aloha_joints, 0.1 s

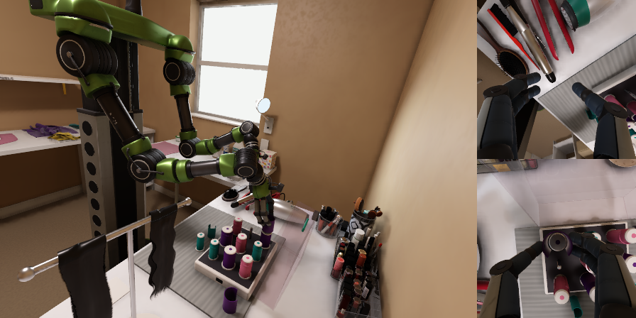R joints -14 25 83 -150 75 -79, 694 -34 157, 40 -7 -91, -9 -100 4, 36, tips 0 -26 145, 12 26 147, -12 27 146. L joints 5 7 115 31 -95 138, 523 201 178, 0 0 -100, 67 -74 0, 49, tips 0 33 145, 12 -32 146, -12 -33 147. Torso joints 616. Base. Camera 811 -703 593, -34 88 -32, 91 40 12
[0.080, 0.129, 2.008, 0.536, -1.653, 2.407, 0.39, 0.000, 0.033, 0.145, 0.012, -0.032, 0.146, -0.012, -0.033, 0.147, -0.250, 0.442, 1.442, -2.625, 1.316, -1.379, 0.28, 0.000, -0.026, 0.145, 0.012, 0.026, 0.147, -0.012, 0.027, 0.146, 0.616, 0.000, 0.000, 0.000]

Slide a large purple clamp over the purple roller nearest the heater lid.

[0.079, 0.129, 2.008, 0.536, -1.652, 2.408, 0.39, 0.000, 0.033, 0.145, 0.012, -0.033, 0.146, -0.012, -0.032, 0.147, -0.249, 0.444, 1.436, -2.624, 1.317, -1.380, 0.17, 0.000, -0.017, 0.142, 0.012, 0.017, 0.144, -0.012, 0.019, 0.144, 0.616, 0.000, 0.000, 0.000]
